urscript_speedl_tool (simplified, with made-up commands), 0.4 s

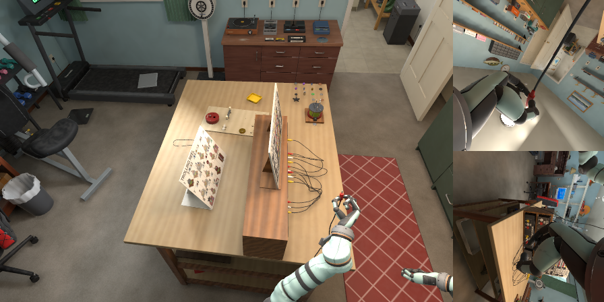R 671 1194 351, -2 71 70, -100 0 -2, 10, tips 15 24 91, 15 56 92, 5 36 62. L 333 798 475, -22 -26 94, -97 0 -23, 3, tips 15 -28 91, 16 -48 92, 5 -38 53. Base. Camera 1413, -5 76 65, 100 6 0

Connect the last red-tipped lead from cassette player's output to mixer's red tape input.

right: speedl(in_tool([0.003, 0.000, -0.004, 0.00, 0.00, 0.00]), a=5)
right: rq_move(224)
right: set_thumb([0.000, 0.000, 0.000])
right: set_index([0.000, 0.000, 0.000])
right: set_middle([0.000, 0.000, 0.000])
left: speedl(in_tool([-0.003, 0.006, -0.004, 0.00, -0.01, 0.01]), a=5)
left: rq_move(255)
left: set_thumb([0.000, 0.000, 0.000])
left: set_index([0.000, 0.000, 0.000])
left: set_middle([0.000, 0.000, 0.000])
set_base([0.243, -0.042, -0.002])
